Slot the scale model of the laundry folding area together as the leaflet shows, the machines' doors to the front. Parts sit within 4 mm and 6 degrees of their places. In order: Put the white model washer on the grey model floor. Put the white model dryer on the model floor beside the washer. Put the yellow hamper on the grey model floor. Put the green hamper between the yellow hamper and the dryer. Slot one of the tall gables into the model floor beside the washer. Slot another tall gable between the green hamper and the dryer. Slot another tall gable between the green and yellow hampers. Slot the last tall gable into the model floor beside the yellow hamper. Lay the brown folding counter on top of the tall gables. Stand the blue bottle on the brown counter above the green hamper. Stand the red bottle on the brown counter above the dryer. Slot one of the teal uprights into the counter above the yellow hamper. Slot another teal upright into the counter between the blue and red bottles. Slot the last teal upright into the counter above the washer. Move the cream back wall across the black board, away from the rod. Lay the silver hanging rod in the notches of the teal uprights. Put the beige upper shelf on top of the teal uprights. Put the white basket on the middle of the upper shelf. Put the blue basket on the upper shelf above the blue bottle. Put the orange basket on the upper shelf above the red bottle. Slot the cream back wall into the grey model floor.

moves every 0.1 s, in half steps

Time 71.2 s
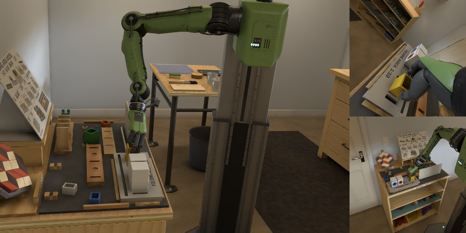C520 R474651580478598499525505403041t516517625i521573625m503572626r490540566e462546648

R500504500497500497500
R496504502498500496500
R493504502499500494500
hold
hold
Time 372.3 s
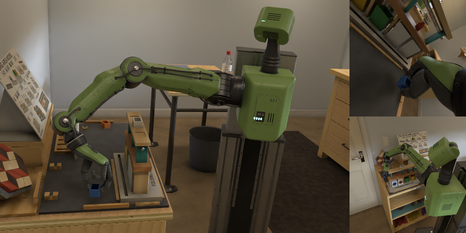C520 R451655513503594466600500508026t516526624i521568625m504567625r490540567e470576567

R500440500e500450500
R502446501e500452500
R502448501e500452500
R502452501e500454500
R502452501e500454500
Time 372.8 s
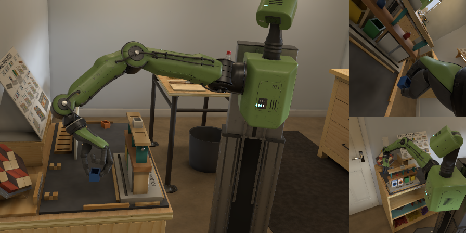C520 R451641513503594466600500508026t516526624i521568625m504567625r490540567e470563567

R502454501e500454500
R502450501e500452500
R502448501e500452500
R502450501e500452500
R502450501e500452500
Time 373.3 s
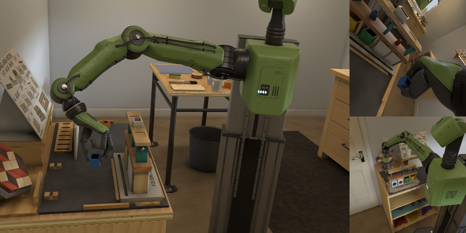C520 R451629513503594466600500508026t516526624i521568625m504567625r490540567e470550567

R503452503e500454500
R502452501e500454500
R502450501e500454500
R502450501e500452500
R502450501e500452500
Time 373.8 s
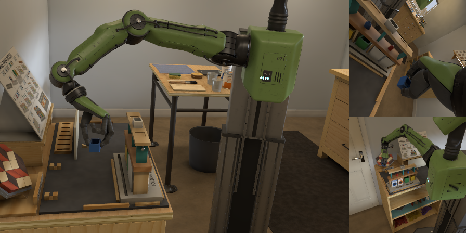C520 R451616513503594466600500508026t516526624i521568625m504567625r490540567e470538567

R502454501e500454500
R502460501e500454500
R503468503e499460502
R502478501e500474500
hold
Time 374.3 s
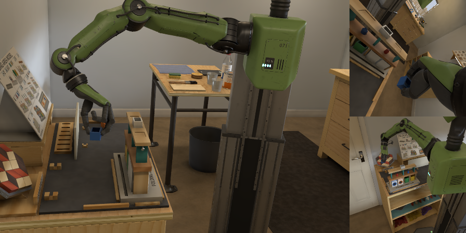C520 R451608513502594466600500508026t516526624i521568625m504567625r490540567e470527567

hold
hold
hold
hold
hold
B494500495
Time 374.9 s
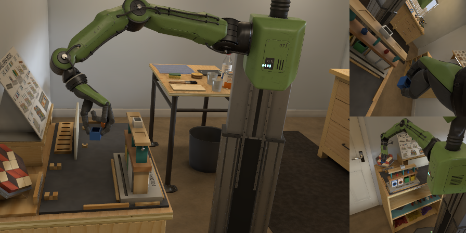C520 R451608513502594466600500508026t516526624i521568625m504567625r490540567e470527567

B483500487
B469501476
B457501466
R500494516 B447502458
B439502453
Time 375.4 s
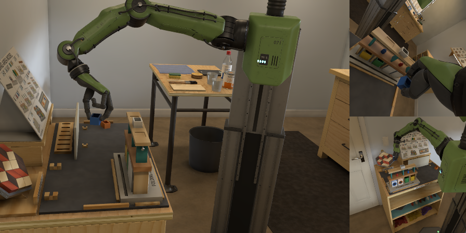C520 R444608549499594466600500497026t516526624i521568625m504567625r490540567e469527595

B434503449
B433503448
B434503449
B438503453
B445502458
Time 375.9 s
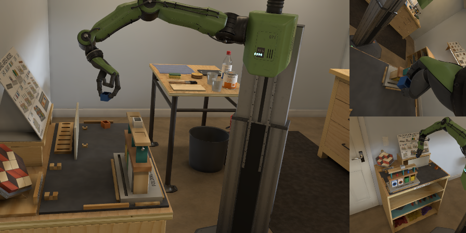C520 R442608610493594466598500479026t516526624i521568625m504567625r490540567e475527651

B455502466
B467501475
B481501485
R499502489 B493500498
B500500514
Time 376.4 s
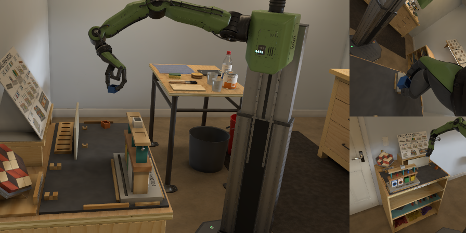C520 R445608630491594467596500474026t516526624i521568625m504567625r490540567e481527675

B503500531
R502500494 B503500548
B504501561
R504498498 B504501568
R503498497 B504501568
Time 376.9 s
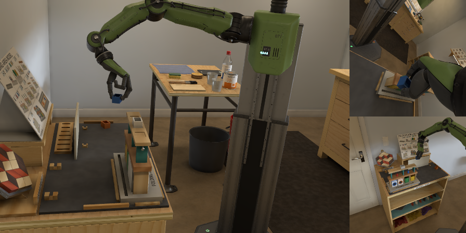C520 R454608601497594466600500490026t516526624i521568625m504567625r490540567e481527650

B503501563
B503501553
B502500537
R499498504 B501500518
R498500506
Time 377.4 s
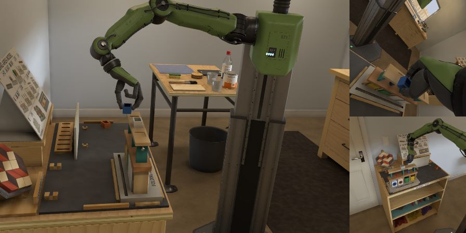C520 R466608574502594466600500507026t516526624i521568625m504567625r490540567e486527628

hold
hold
R500498500
hold
hold
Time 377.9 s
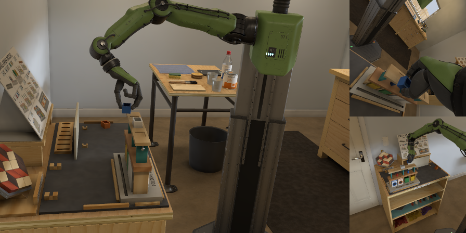C520 R466608575502594466600500507026t516526624i521568625m504567625r490540567e486527629

hold
R508482499497494495500
R518464497495486491500
R528450494492478488500
R531450497490476487500
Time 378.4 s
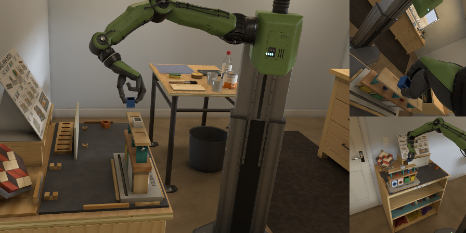C520 R470600574512592462598495517026t516526624i521568625m504567625r490540567e486525629

R526470500492482491500
R517494501495488496500
R509504502
R503502500498498499500
hold
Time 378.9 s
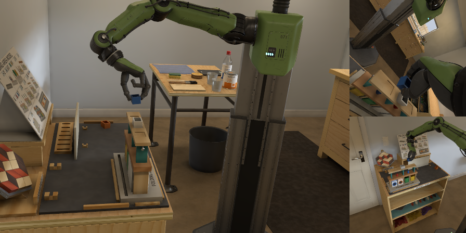C520 R473598574518590460597492525026t516526624i521568625m504567625r490540567e486524629

R502498501
R502500501
R500510500e500510500
R500526500e501528498
R500542500e500542500
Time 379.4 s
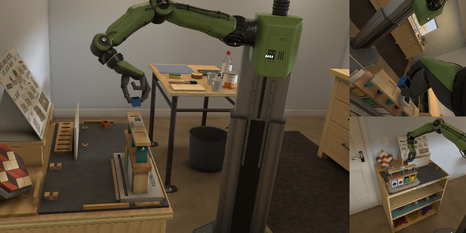C520 R473602574518590460596492525026t516526624i521568625m504567625r490540567e486527629

R498548499e500546500
R500546500e501546498
R501532498e501534498
R501514498
hold
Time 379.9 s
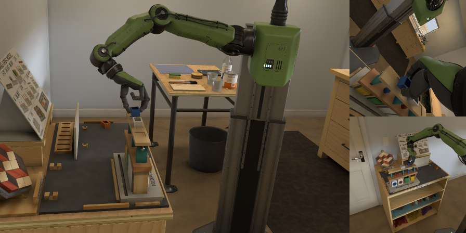C520 R473610574518590460597492525026t516526624i521568625m504567625r490540567e486536629

hold
hold
hold
R500506500502500501500
R502512501502502501500
R502510501
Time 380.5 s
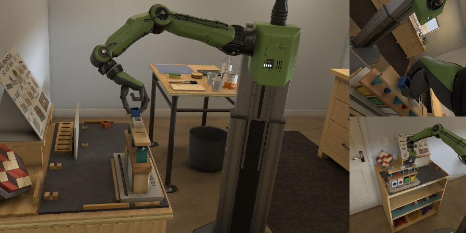C520 R473611574517590461597493525026t516526624i521568625m504567625r490540567e486536629

R502508501
R500506500
R500506500502500501500
R499504502
R497502503
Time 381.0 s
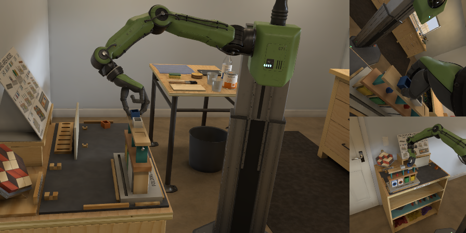C520 R473613575516591461597493524026t516526624i521568625m504567625r490540567e486537629

R497500503
R496500502
R497502500503500503500
R500504497507500503500
R504504495507500503500
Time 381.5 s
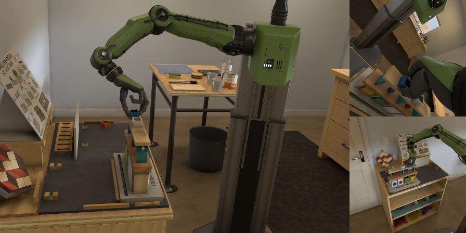C520 R472613575515592463597494524026t516526624i521568625m504568625r490540567e486537627

R505502497509500502500
R504502498
hold
hold
hold
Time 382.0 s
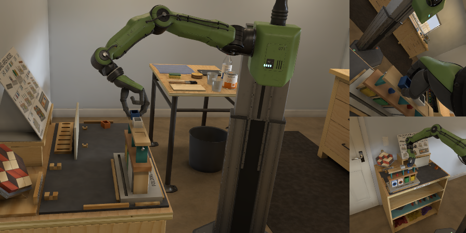C520 R473614575514593467597494523026t515526624i521568625m504568625r490540567e487536626

Rt499500500i500500501m500499500
Rt501500500i500499500m500499500
Rt500499500i500501500m500501500
Rt500498500i500503500m500503500
Rt500496500i500504500m500504500
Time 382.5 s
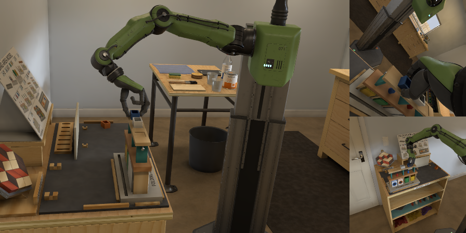C520 R473614575514593467597494524031t515524624i521570625m504570626r490540567e487536626

Rt500494500i500505500m500506500
Ri501504500m501505500
Ri502503500m502503500
hold
R500500500t500499500
hold
Ri501500500
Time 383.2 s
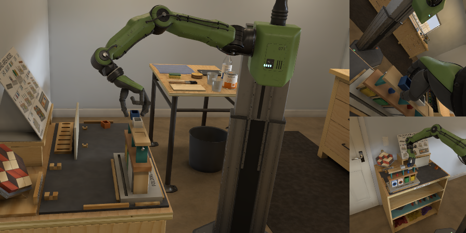C520 R473614575514593467597494524042t515518624i523575625m506575626r490540567e487536626

hold
hold
R500482500500500497500
R500466500501500496500
R500466500501500496500
R503476500
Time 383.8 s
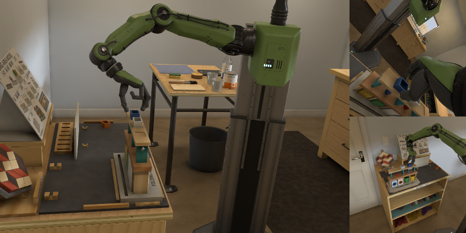C520 R473609575517593467597491524042t515518624i524575625m506575626r490540567e487535626

R503488500501498498500e500498500
R500496500
hold
hold
R502498501
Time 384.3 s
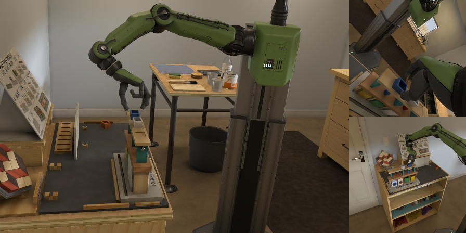C520 R473608575517593468597491524042t515518624i524575625m506575626r490540567e487535626

R503488500e499490502
R503474500e499474502
R500460500e499460502
R502458501e499458502
R502468501e499466502
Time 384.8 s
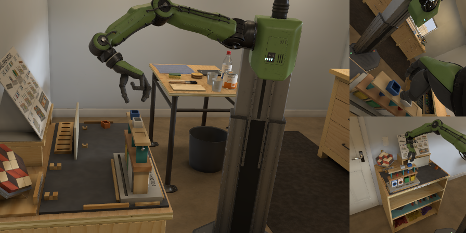C520 R473599574517593468597490524042t515518624i524575625m506575626r490540567e487528626

hold
R500498500
hold
hold
hold
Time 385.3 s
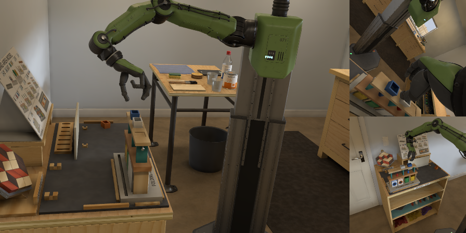C520 R473599575517593468597490524042t515518624i524575625m506575626r490540567e487526626

B500500501
B500500510
B500500527
R503498497 B500500546
R505498494500500500500 B500500560
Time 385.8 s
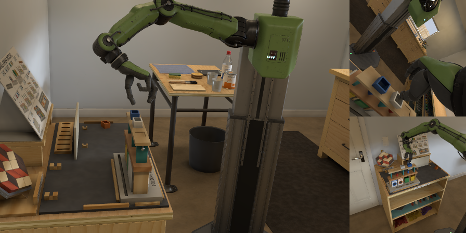C520 R481599563520593469594490533042t515518624i524575625m506575626r490540567e490526618

B500500565
R504500498 B500500562
B500500550
B500500534
R496500505 B498500514
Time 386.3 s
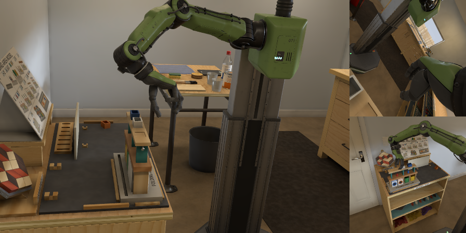C520 R503599541525593473587490549042t515518624i524575625m506575626r490540567e502526596

R495500503 B490500498
B475500487
B459501480
B448501476
R499494514 B445501475
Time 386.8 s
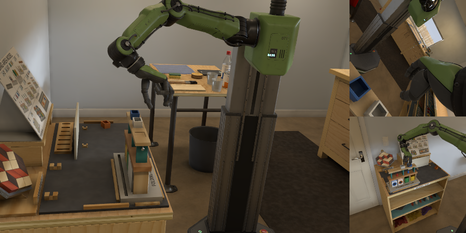C520 R493599566524593472589490544042t515518624i524575625m506575626r490540567e497526615

B448501478
B457501481
B472500488
hold
hold
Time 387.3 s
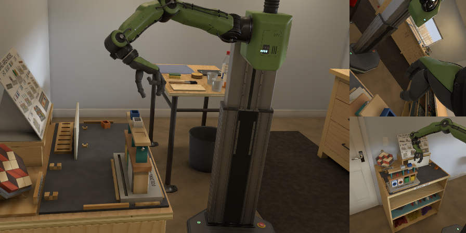C520 R486598588523593470591491540042t515518624i524575625m506575626r490540567e492526640

hold
hold
hold
hold
hold
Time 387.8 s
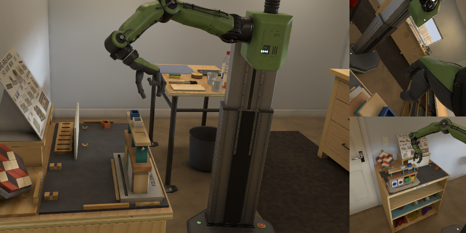C520 R486598587522593471591490540042t515518624i524575625m506575626r490540567e492526639

hold
R482516513503508497500t500498500i500502500m500502500
R460530537504518495500t500495500i500506500m500505500
R444542557503526493500i500505500
R436546564502530494500
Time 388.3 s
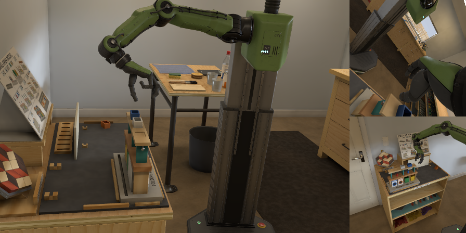C520 R480604592522593470595487530050t515514624i524580625m506580626r490540567e489531644

R436552567504532495500
R439552569505532497500
R442550569504532498500
R442548572504534498500
R444548576504534501500
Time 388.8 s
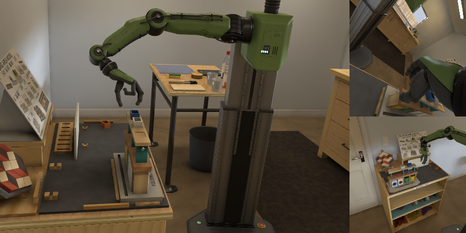C520 R462618612515593467599483497052t515513624i524580625m506580626r490540567e482542659

R446550577504532501500
R449550577504532501500
R451550576503534503500
R453546578503534505500
R456546580503534505500
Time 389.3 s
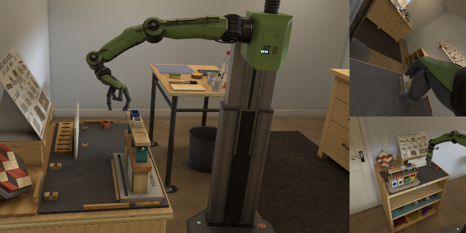C520 R450629630505594467595485471052t515513624i524580625m506580626r490540567e480553673

R459546583503534505500
R459548583503534505500
R459548583505534507500
R462548582505536507500
R465548585504536508500
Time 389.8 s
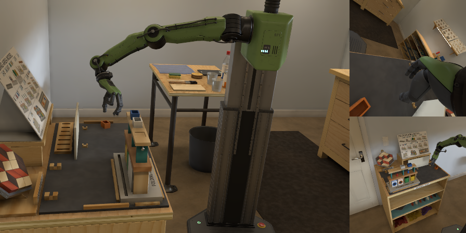C520 R438643654489595472580491440052t515513624i524580625m506580626r490540567e482562687

R468548585504536508500
R469552583504536511500
R474554574504534511500
R484546552502524510500
R492534527502514507500
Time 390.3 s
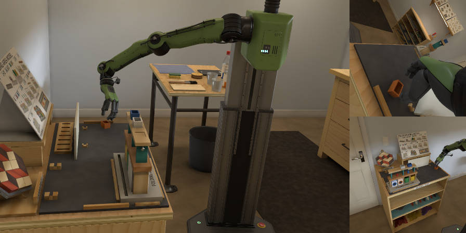C520 R432655671474594479561499421052t515513624i524580625m506580626r490540567e486571697

R497518507
hold
hold
hold
R500500500
R500510500e500510500
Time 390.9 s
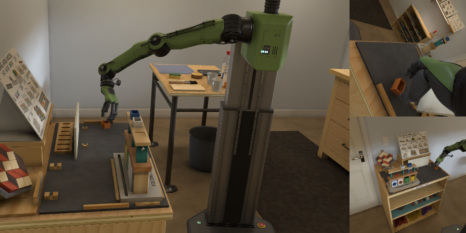C520 R431657672473594480560500420052t515513624i524580625m506580626r490540567e487572698

R500524500e500524500
R500536500500500500500e500536500
R500536500e500536500
R500524500e500524500
hold
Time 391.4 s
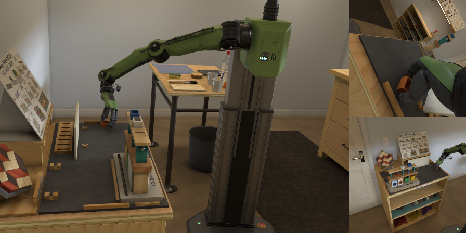C520 R431664672473594480560500420052t515513624i524580625m506580626r490540567e487580698

hold
hold
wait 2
Rt501508500i497492500m498492499
hold
Rt501506500m499494500
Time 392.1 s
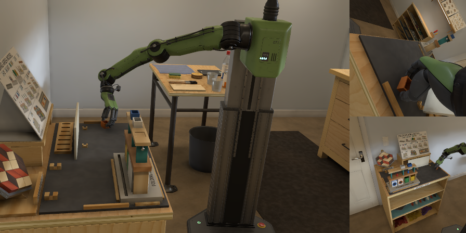C520 R431664672473594480560500420040t516519624i521574625m504574625r490540567e487580698

hold
Rt500502500
Rt500503500i500498500m500499500
Rt500504500m500498500
Rt500505499i500497500m499498499
Rt500505499
Rt500505499i500496500m499498499
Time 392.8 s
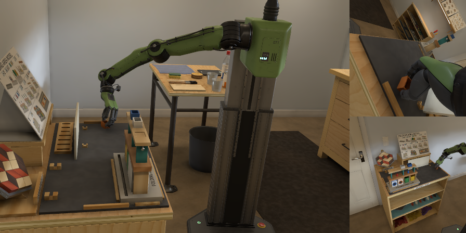C520 R431664672473594480560500420037t516521624i521573626m503573625r490540567e487580698

Rt500505499m500498499
Rm501498499
hold
hold
hold
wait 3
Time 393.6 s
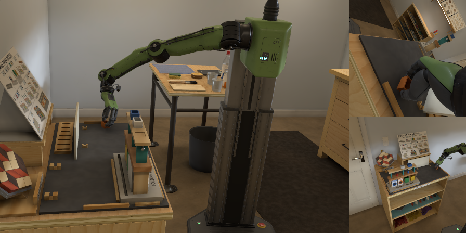C520 R431664672473594480560500420037t516521624i521572626m504572625r490540567e487580698

R500492500e500492500
R500480500e500480500
R500470500e500470500
R503474500e502474501
hold
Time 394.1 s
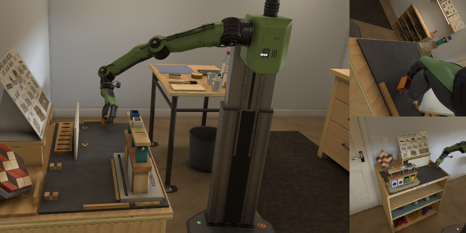C520 R431659672473594480560500420037t516521624i521572626m504572625r490540567e486575698

hold
hold
hold
hold
R498468496501496493500
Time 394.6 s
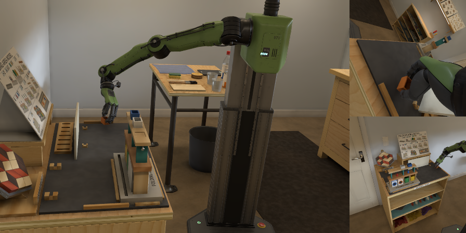C520 R431659672473594480560500420037t516521624i521572626m504572625r490540567e487575698

R498440486500492487500
R496432453501492486500
R499446422501494486500
R503456400503498487500
R506464394503502490500
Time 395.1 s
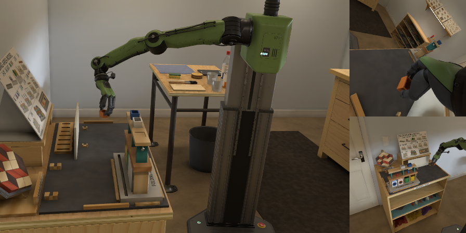C520 R431646658485597480564494423037t516521624i521572626m504572625r490540567e483567690

R507466393502502491500
R510466392502504494500
R513466395502504494500
R516466394501504496500
R519466397501504496500
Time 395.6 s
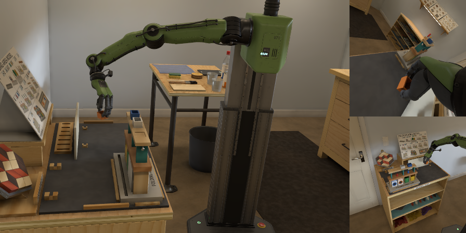C520 R434637631491598483561492421037t516521624i521572626m504572625r490540567e481559678

R521464397501506496500
R526464398501506498500
R529464397501506498500
R532462400500508500500
R533460401500508500500
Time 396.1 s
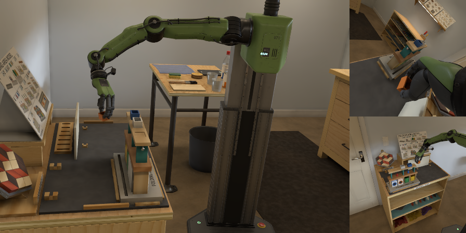C520 R441628605492599485556492418037t516521624i521572626m504572625r490540567e481550666

R536460404500510500500
R541460405499510502500
R544460404497510503500
R547458407499510504500
R550458409499512504500
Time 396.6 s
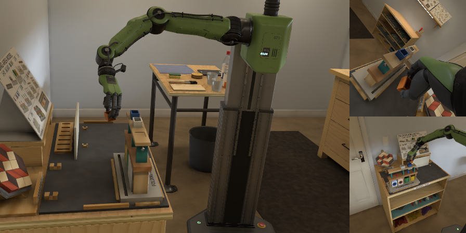C520 R451618580489598486549493413037t516521624i521572626m504572625r490540567e484539655

R553458412498512506500
R556458414495514506500
R558456415495514506500
R561456418494514508500
R564456418492514509500
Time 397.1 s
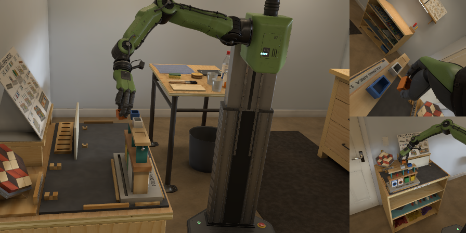C520 R465607558482597485539493408037t516521624i521572626m504572625r490540567e490527644

R567456420491514508500
R566458425490514510500
R564480430491516511500
R556504440496516512500
R537522463500510510500
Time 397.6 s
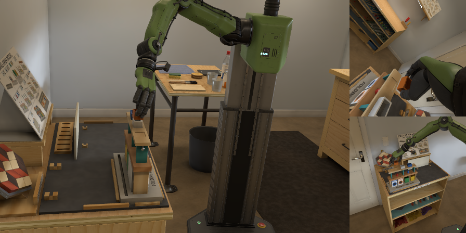C520 R481600539471594482526490404037t516521624i521572626m504572625r490540567e503517629

R517528485501506506500
R502518501
hold
R499498502
hold
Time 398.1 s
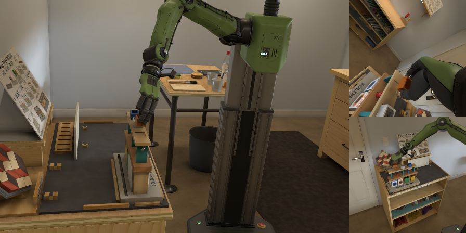C520 R483604538468593484524491403037t516521624i521572626m504572625r490540567e506518625

hold
R500510500e500510500
R499524502e500524500
R499536502500500500500e500536500
R500534500e501532498
